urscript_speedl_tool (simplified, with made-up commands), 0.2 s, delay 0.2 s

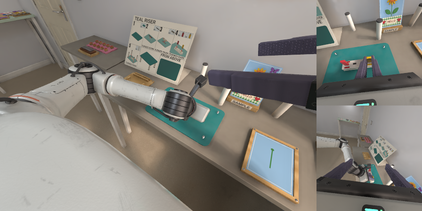R 151 114 213, -46 42 78, 83 -10 55, 128. L 161 408 369, 44 69 57, 79 0 -61, 16. Base. Camera 461, 0 73 69, 100 0 0

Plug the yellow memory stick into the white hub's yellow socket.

right: speedl(in_tool([0.000, 0.000, 0.000, 0.00, 0.00, 0.00]), a=5)
right: rq_move(0)
left: speedl(in_tool([0.017, 0.000, -0.017, 0.00, 0.00, 0.00]), a=5)
left: rq_move(255)
set_base([0.000, 0.000, 0.00])
